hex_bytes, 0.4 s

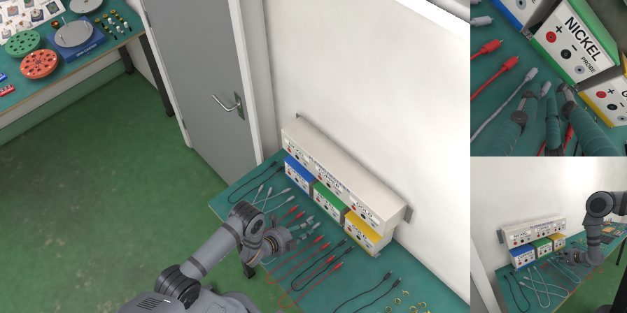R 44 1724 905, 68 48 56, 39 -88 28, 25. Base. Camera 2564, -11 80 59, 99 14 0

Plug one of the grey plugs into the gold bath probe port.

7C77D99257FE7E680CCE2800800800
